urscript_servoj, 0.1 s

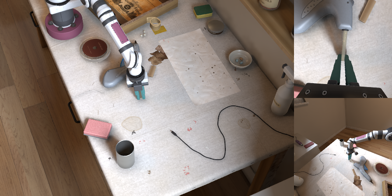R joints -13 67 55 -10 68 10, 525 155 19, -1 12 -99, 34 94 11, 10. Camera 1510 -259 1460, -54 24 -81, 41 91 0
servoj([-0.2339, 1.1649, 0.9544, -0.1825, 1.1824, 0.1774])
rq_move(224)

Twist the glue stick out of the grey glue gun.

servoj([-0.2640, 1.2341, 0.8057, -0.3220, 1.3339, 0.2102])
rq_move(255)
